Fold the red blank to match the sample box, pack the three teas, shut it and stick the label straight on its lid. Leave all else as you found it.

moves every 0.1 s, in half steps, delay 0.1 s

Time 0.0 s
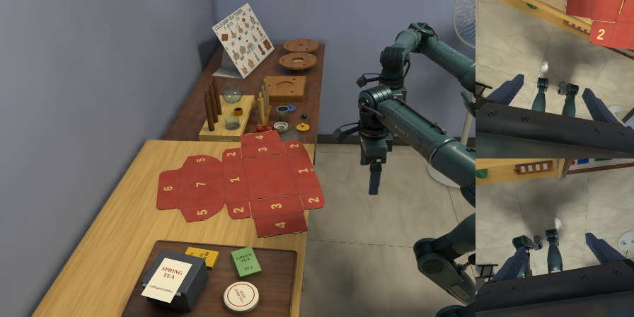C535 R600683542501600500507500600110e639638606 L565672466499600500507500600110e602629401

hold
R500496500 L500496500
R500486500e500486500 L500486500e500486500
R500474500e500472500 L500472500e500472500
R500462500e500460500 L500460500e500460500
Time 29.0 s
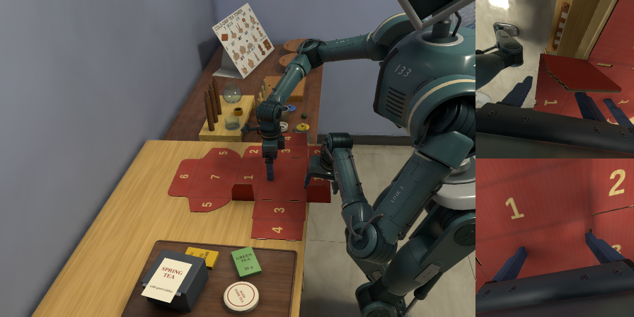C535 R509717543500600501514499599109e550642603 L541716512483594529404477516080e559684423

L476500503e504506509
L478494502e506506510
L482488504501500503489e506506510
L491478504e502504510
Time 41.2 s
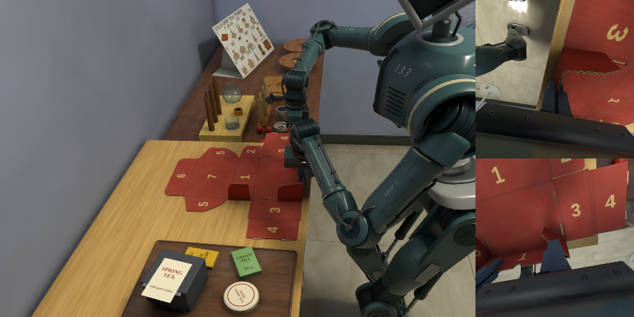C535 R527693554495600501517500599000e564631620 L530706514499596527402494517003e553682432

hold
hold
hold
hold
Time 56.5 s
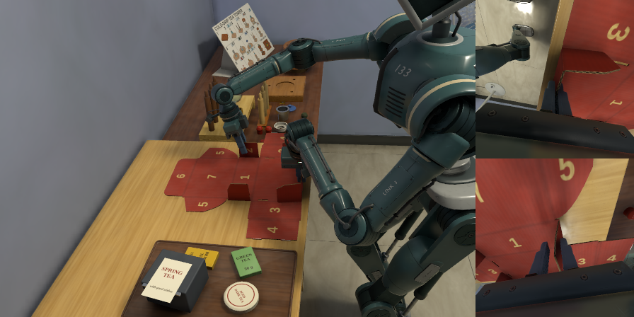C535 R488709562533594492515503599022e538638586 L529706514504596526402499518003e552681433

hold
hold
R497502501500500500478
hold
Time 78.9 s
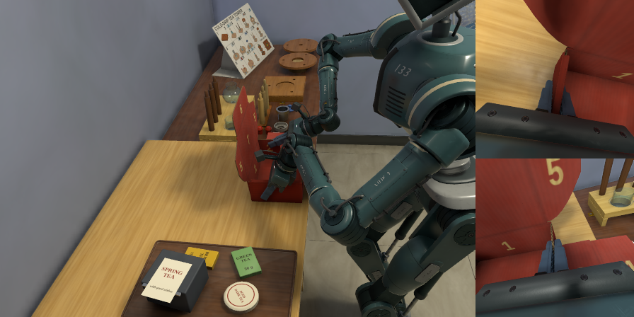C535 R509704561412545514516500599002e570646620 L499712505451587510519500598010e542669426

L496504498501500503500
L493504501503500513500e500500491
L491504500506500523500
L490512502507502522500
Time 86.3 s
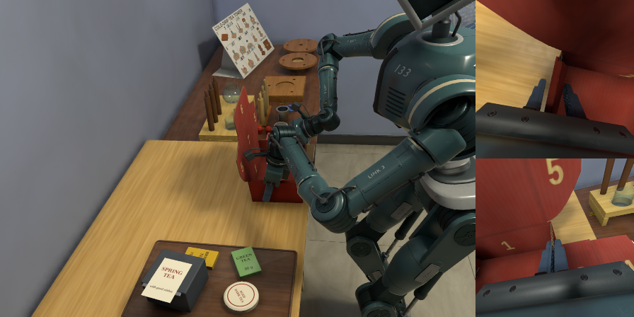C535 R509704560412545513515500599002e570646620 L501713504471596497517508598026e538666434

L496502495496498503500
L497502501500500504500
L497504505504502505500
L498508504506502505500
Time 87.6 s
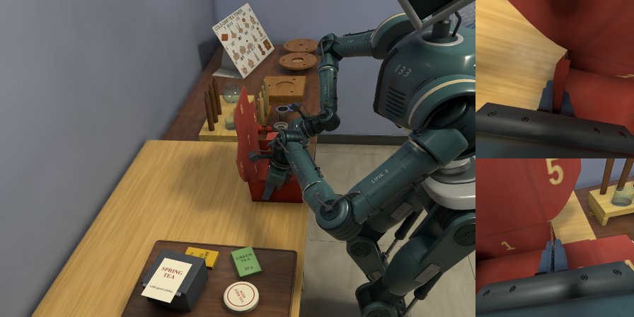C535 R509704560412545513515500599002e570646620 L500712504464593506518501598008e540668428

L490502502503500524510
L488502501501500532509
L487500495502500535500e507504481
L489498494504500527500
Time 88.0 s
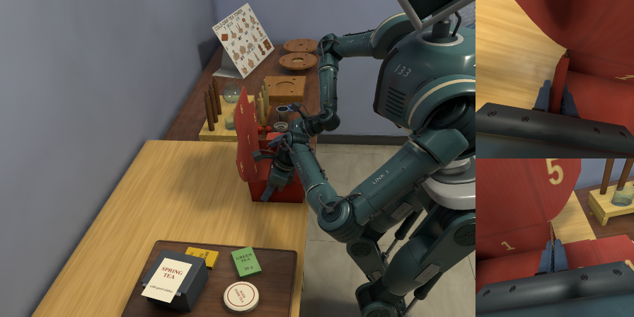C535 R509704560412545513515500599002e570646620 L498712504450586506517503598017e541668427

L492502494503500520500
L496508495502500517500
L496516495
L498524495
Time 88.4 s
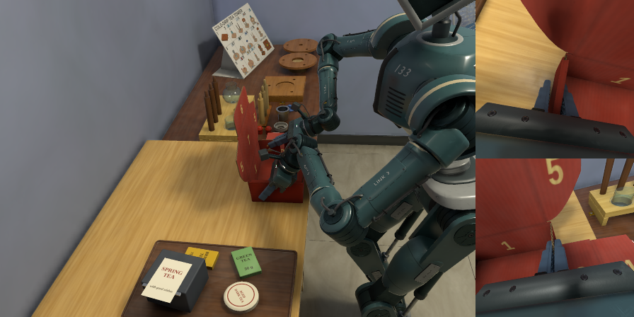C535 R509704560412545513515500599002e570646620 L497711504441580508517502599017e542669425

L499530493
L500536491
L500540491
L499544488
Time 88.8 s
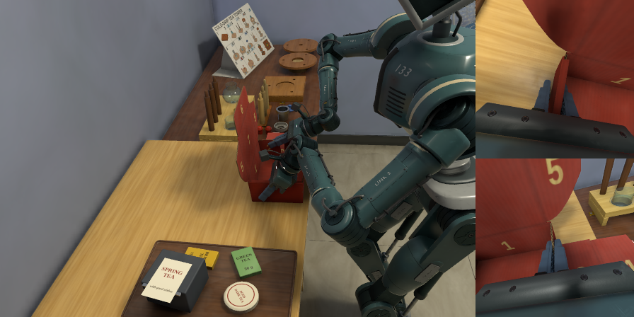C535 R509704560412545513515501599002e570646620 L497712504442581509517502599017e542669425

L499544488
hold
hold
hold
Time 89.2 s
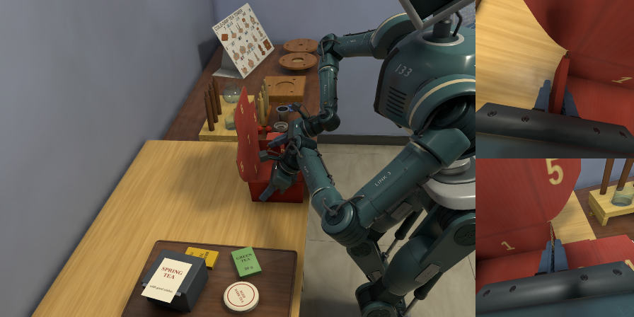C535 R509704560412545513515501599002e570646620 L497712504443582509517501599017e542669425

L497546489
L497550489
L497554489
L497558489
hold
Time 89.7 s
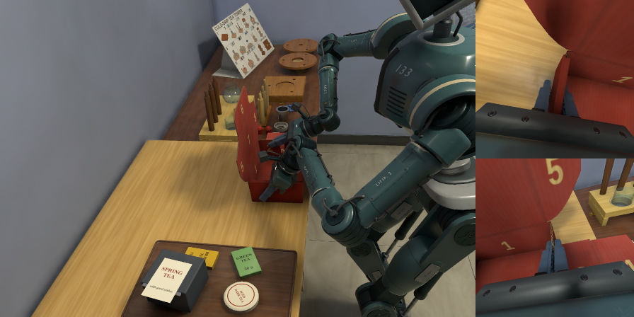C535 R509704560412545513515500599002e570646620 L498712504444582509517501599017e543670425

hold
hold
L497548489499500511500
L496540491501502512500
L495532493502502510500
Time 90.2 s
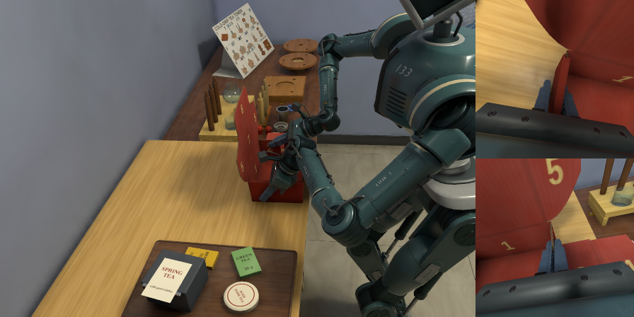C535 R509704560412545513515501599002e570646620 L498712504444583509517500598017e543670425

L497526494502502510495
L495524493
L497526492500502509496
L496526491500502509496
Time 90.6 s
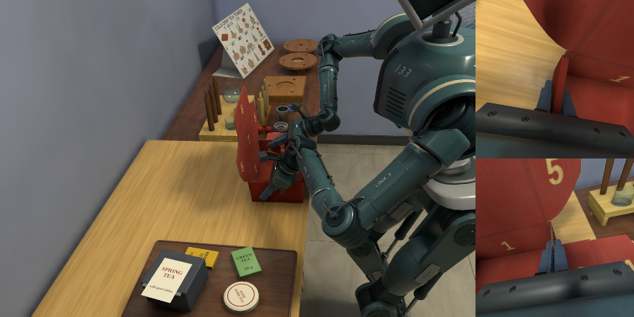C535 R509704560412545513515501599002e570646620 L498712505444582512518499598011e543670424

hold
hold
L497526489500500509497
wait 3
L497502501500500500500
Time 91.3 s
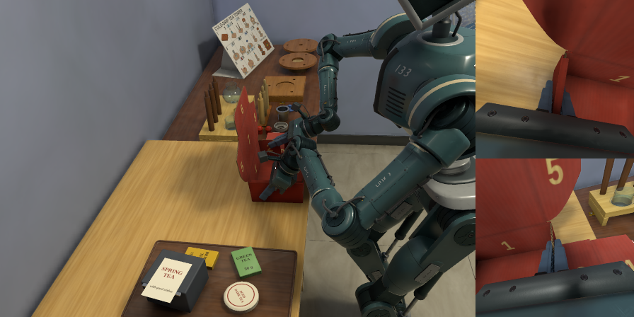C535 R509704560412545513515501599002e570646620 L498712505444582511518499598010e543670424

hold
hold
L496502500504502505497
L500502500500500500500
hold
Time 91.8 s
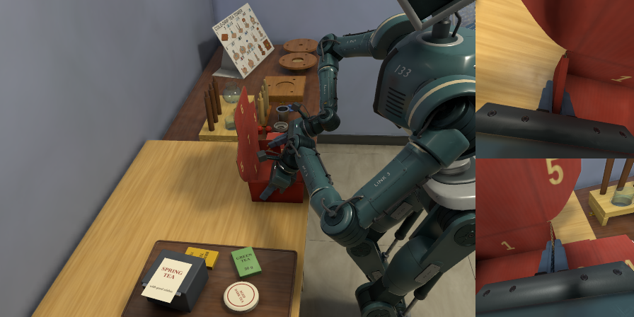C535 R509704560412545513515500599002e570646620 L498712505446584509518501598009e542669425

L499502502
hold
hold
L497502501500500500505
hold
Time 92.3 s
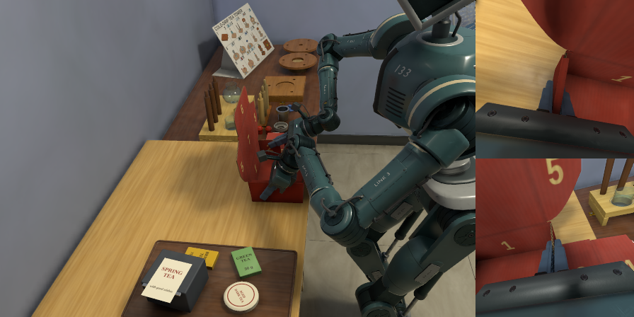C535 R509704560412545513515500599002e570646620 L498712505446584509518501598014e542669425

hold
hold
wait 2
L498520495496500503486
L499532488495500504500
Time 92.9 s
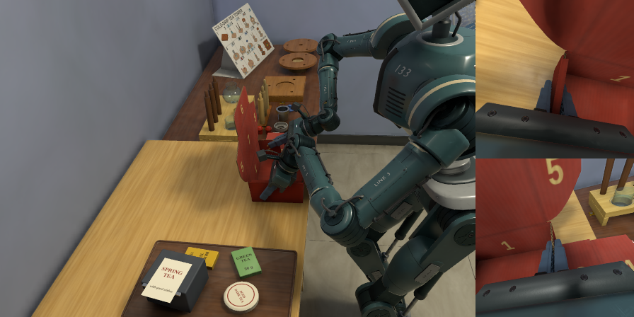C535 R509704560412545513515500599002e570646620 L498712505445583509518501598011e542670425

L499532488497500505500
L500532491501502507500
L498530490504502509500
L497530492503502511500
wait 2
L498534490503504508500
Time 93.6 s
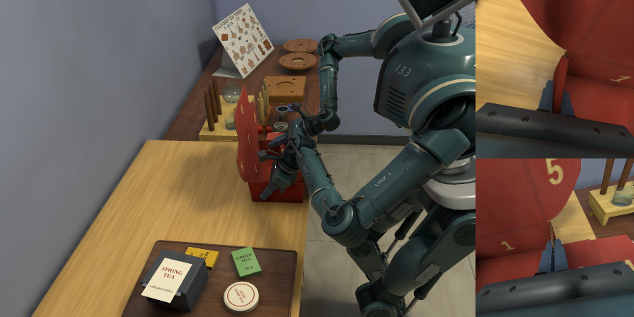C535 R509704560412545513515501599002e570646620 L498712504445583509518501598009e543670425

L498538490503502506510
L499542488502502505505
L498546486
L498546483
L498548483
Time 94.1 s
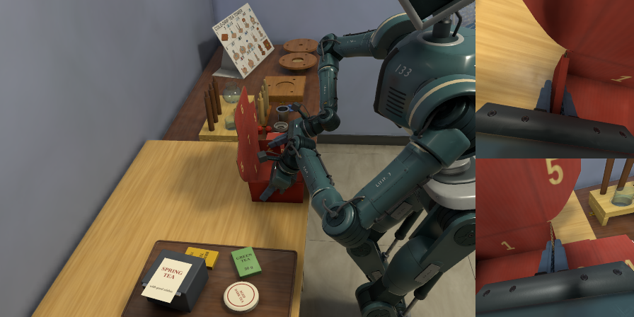C535 R509704560412545513515501599002e570646620 L498712505445583510518499598014e543670425

L496550482
L496552482
L496552482500502509500
hold
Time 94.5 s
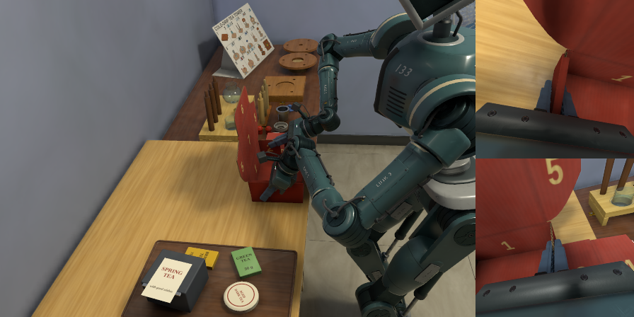C535 R509704560412545513515501599002e570646620 L498713505446584510518499598014e543670425

hold
hold
hold
L496552482
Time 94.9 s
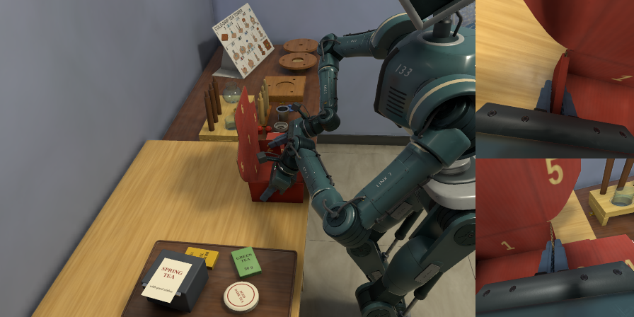C535 R509704560412545513515501599002e570646620 L498713505446584511518499598014e543670425

L497556485
L496558487
L497560487
hold
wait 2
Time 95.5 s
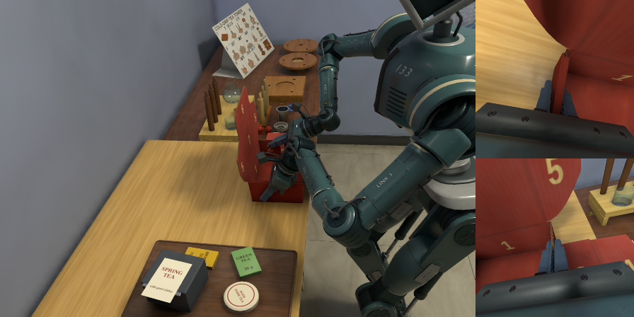C535 R509704560412545513515501599002e570646620 L498713505447584511518498598014e543670425

hold
hold
L496558487496502512527
L496556487494502512500
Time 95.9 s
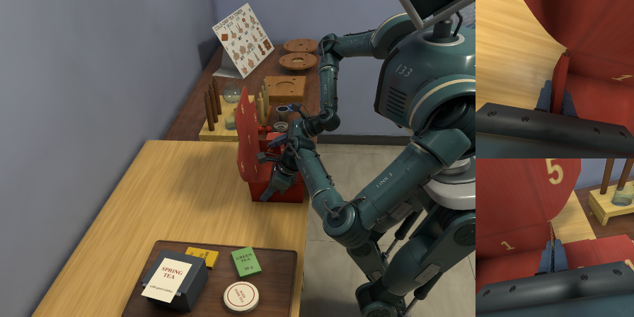C535 R509704560412545513515501599002e570646620 L498713505448584511519499598019e543670425

L495556484488500514500
L494554481483500516500
L494554481478500516500
L495554479476500517500
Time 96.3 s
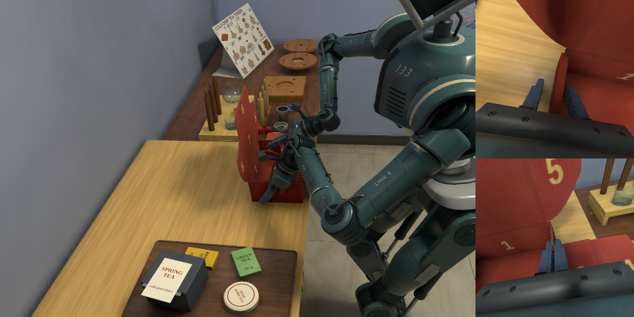C535 R509704560412545513515500599002e570646620 L498713504446584503519509598041e542670428

hold
L496554487491500513500
Le510512494
L497554489
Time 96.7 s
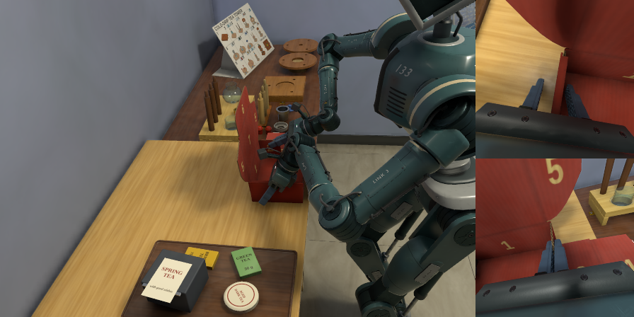C535 R509704560412546513515500599002e570646620 L498713503444583498520515597041e541669429

hold
hold
L497556489
L497558489
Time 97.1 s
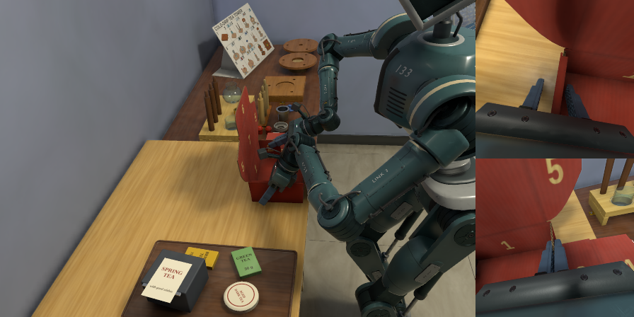C535 R509704560412546513515500599002e570646620 L498713503444583499520515597041e541669429

hold
hold
L497542492502498510500
L498524495509498509500
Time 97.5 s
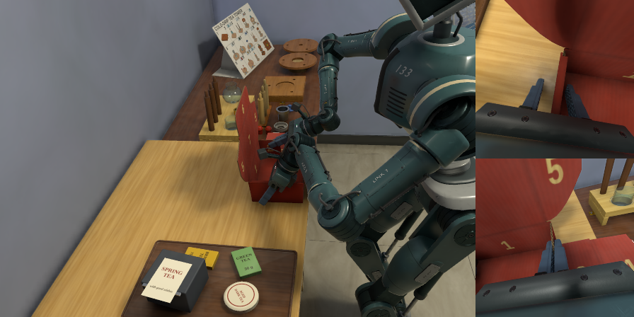C535 R509704560412546513515500599002e570646620 L498713503445584500520514597041e541669429

L498508499515498510500
L498496504518498509500
L499496502
L499500502
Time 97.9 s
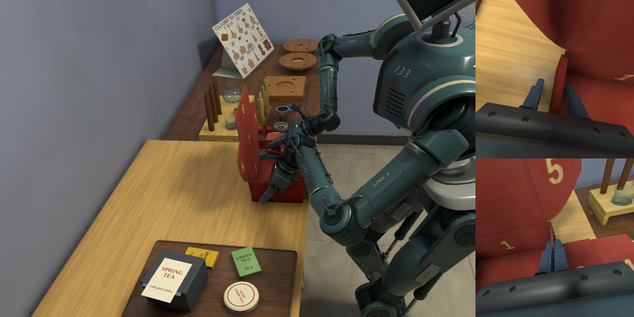C535 R509704560412546513515500599002e570646620 L498712504444583507519504598041e542670425

hold
L499504502
L500506500501500503496
R499510502502500501500 L500510500504500502500
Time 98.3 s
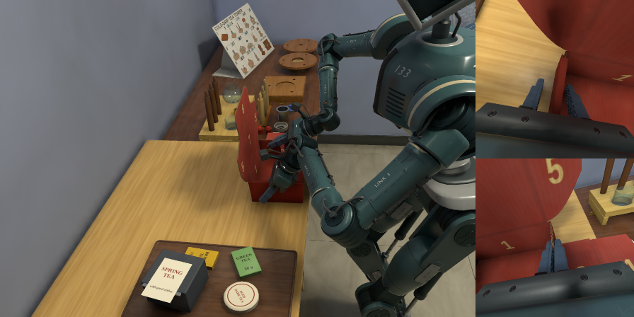C535 R509704560412546513515500599002e570646620 L498711504442581508519504598036e543670425

R500504500500500500528 L500514500504500500496
R500502500 L500518500504498500500
L498520499506498501496
L498520499504498502500
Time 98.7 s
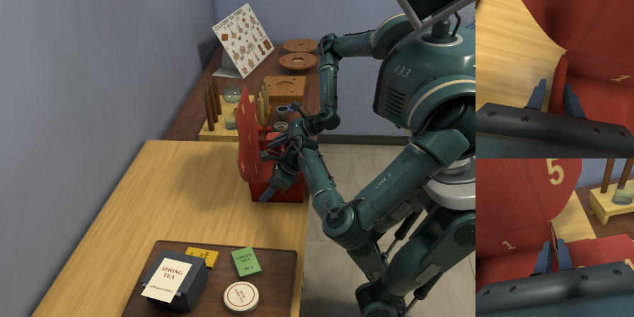C535 R509704560412546513515501599021e570646620 L498712504443581511518499598028e544671424

R497498501 L499520497499498502496
R500460504501500498500
R502424514497498492496 L497520496499500502496
R512434538491494470500
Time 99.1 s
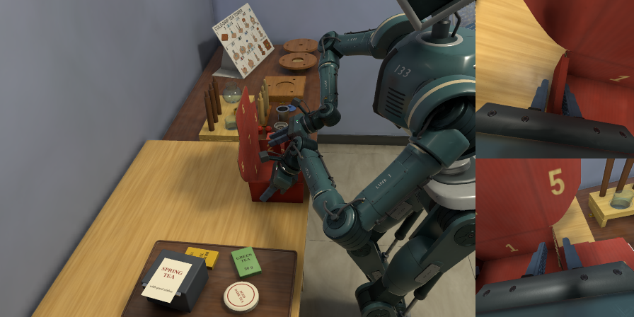C535 R510696561413548512514501599026e573642623 L498712505444582511518499598020e544671424

R522462558484490453496 L497518496500498504496
R525478565480488451500
R525486560479490453500 L497518496498500504496
R524492558478490455496 L497520496498500504500
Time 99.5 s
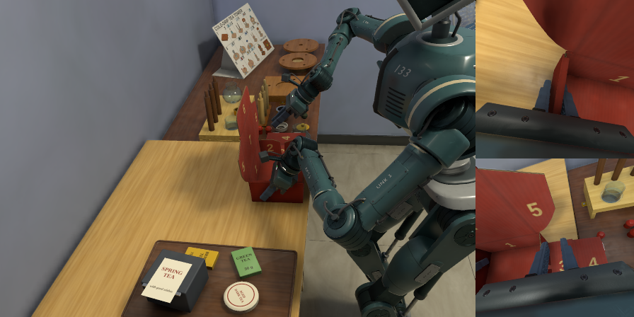C535 R515689574434575499509510599022e593627633 L498712505444582511518499598012e544671424

R520502562477490457500 L497518496498500504497
R517508567475490458496
R510524573470488458500 L497518496500498504497
R503538581466488462496
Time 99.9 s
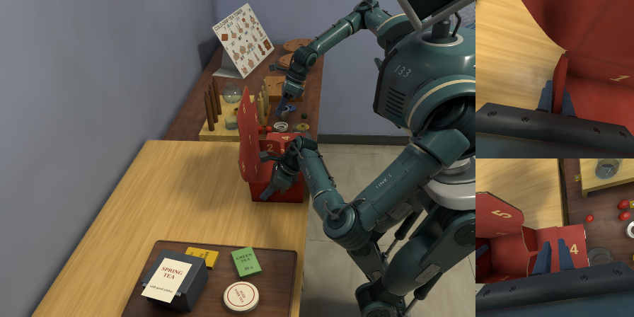C535 R518691588461590479507526596014e604624635 L498712504444582511518499598010e544671424

R498550587462490465500
R494554589461490466497
R494540564469492477500e450504497
R497518528485496490497
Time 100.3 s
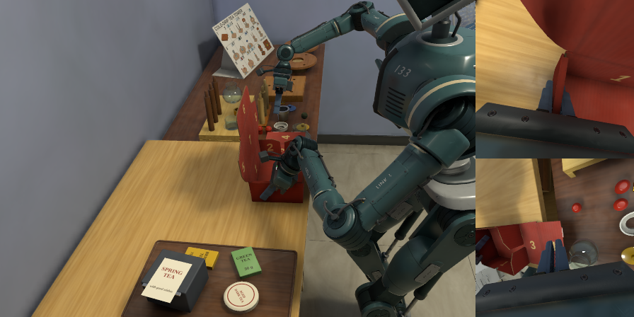C535 R518700605484587453509549587004e597625634 L498712504444582511518499598009e544671424

R497502505
hold
hold
R498524499497500501500
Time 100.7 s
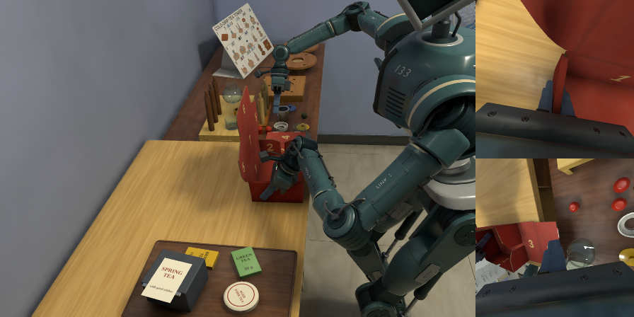C535 R518701606485586452509550586000e596625634 L498712504444582511518499598009e544671424

R497558496495500502500
R497584494493500501500
R497588492491498500500
R497574487493498501500
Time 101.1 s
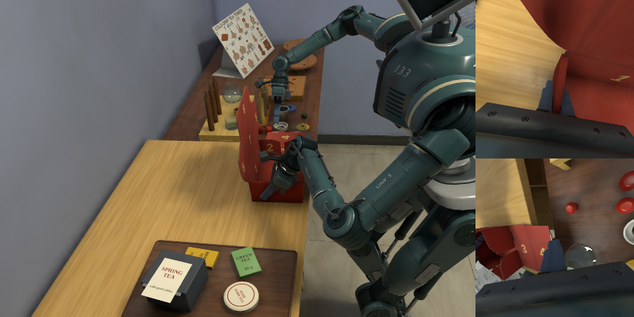C535 R518715604485583447508555583000e590629632 L498712504444582511518499598009e544671424

R495554479495500502500
R492524471
R492494471
R493464474
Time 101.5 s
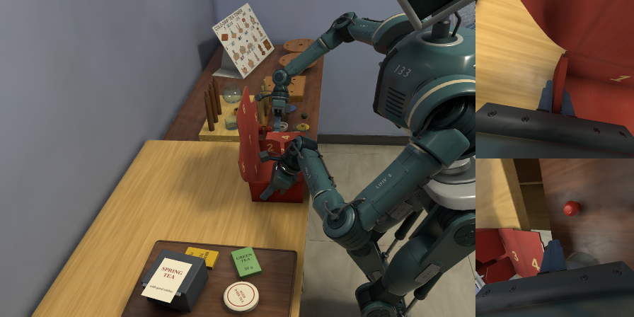C535 R517721599484582445508557582000e587632631 L498712504444582511518499598009e544671424

R495442479
R495430470
R496430464500498500510
R495434461504500505500
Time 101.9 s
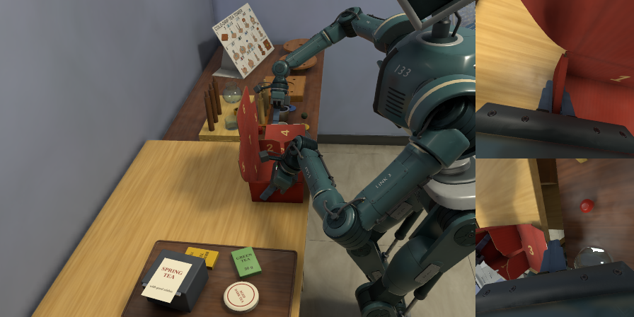C535 R516708595484582446508556582003e591628633 L498712504443582510518500598009e544671424

R492436462509500509540
R491440457512500515537
R490446454515502519500
R489456447518504523500
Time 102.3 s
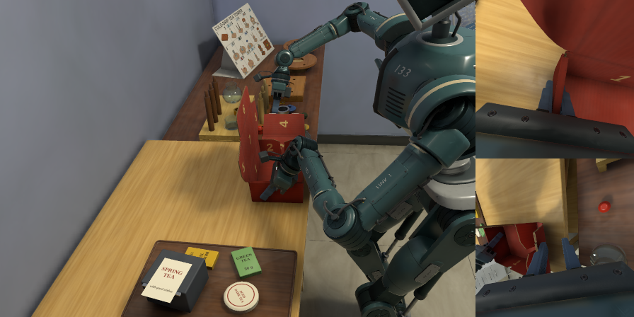C535 R514695586474585454503549587036e596625634 L498712504444582511518499598009e544671424

R487466442519504524529e499488502
R489482438519504524500e487492500
R490498436519506528500e479496496
R496506451513504523500
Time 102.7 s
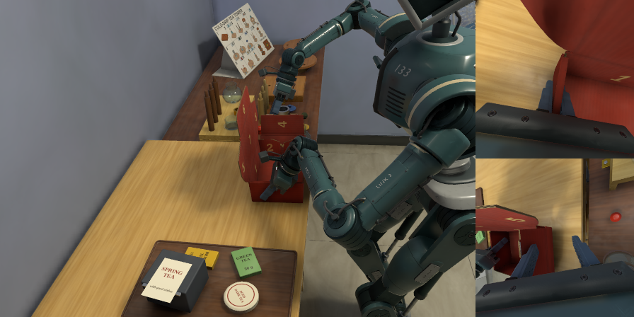C535 R512690574457584468499535594065e595623634 L498712504443582511518499598009e544671424

R497504476
hold
R497502501
R497502501500500500506
